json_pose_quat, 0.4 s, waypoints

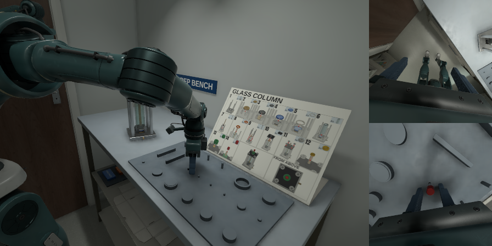R 271 -569 23, 0 0 -100, 98 18 0, 40. L 393 137 338, 0 0 -100, 0 -100 0, 110. Base. Camera -299 -676 412, 91 22 -36, 25 -97 3
{"right": {"position": [0.271, -0.569, 0.023], "rotation": [0.000, 0.641, 0.768, 0.001], "gripper": 0.040}, "left": {"position": [0.393, 0.137, 0.338], "rotation": [0.000, 1.000, 0.000, 0.000], "gripper": 0.110}, "base": [0.000, 0.000, 0.000]}

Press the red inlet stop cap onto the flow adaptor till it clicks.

{"right": {"position": [0.272, -0.569, 0.023], "rotation": [0.000, 0.644, 0.765, 0.001], "gripper": 0.000}}
